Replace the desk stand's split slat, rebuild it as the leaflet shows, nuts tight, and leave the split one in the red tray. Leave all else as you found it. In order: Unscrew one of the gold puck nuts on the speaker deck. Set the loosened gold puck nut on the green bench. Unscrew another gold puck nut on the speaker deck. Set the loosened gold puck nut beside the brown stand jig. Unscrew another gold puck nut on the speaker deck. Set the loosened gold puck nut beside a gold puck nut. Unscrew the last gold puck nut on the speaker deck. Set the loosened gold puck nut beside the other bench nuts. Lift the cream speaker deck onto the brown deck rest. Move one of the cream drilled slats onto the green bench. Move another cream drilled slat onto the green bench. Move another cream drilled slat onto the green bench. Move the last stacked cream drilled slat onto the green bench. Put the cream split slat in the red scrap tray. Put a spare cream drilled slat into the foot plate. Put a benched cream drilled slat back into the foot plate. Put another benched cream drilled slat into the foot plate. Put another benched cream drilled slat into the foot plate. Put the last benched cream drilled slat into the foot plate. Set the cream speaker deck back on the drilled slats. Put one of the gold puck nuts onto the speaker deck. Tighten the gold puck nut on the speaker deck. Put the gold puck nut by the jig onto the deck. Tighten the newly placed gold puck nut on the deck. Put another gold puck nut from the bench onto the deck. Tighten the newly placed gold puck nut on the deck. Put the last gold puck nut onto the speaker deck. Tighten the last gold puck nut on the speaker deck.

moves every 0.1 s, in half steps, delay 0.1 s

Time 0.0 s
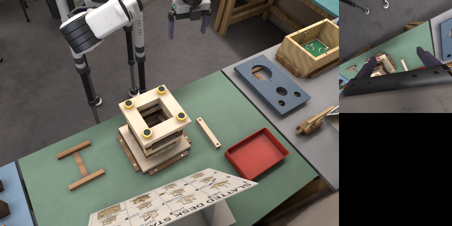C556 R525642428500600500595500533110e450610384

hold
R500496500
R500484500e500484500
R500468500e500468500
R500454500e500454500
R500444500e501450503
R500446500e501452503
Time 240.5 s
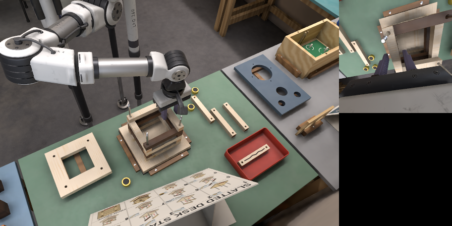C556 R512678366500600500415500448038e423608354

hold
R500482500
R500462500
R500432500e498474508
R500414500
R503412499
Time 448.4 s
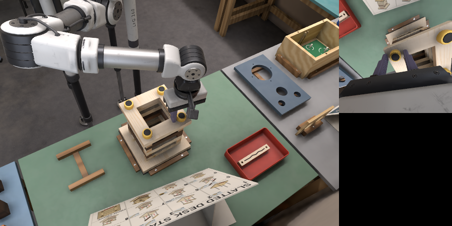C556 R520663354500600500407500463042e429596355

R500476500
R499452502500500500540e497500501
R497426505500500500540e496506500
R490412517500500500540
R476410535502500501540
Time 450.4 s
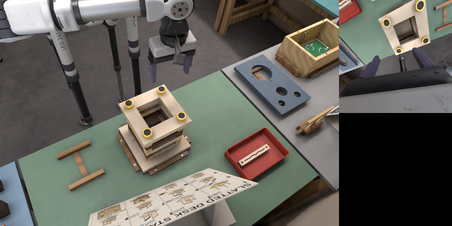C556 R509634371500600500407500463090e420587363

hold
hold
hold
hold
hold
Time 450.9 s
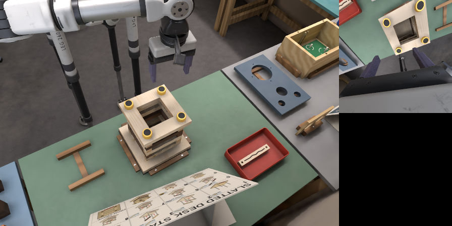C556 R509634371500600500407500463090e420587363

done
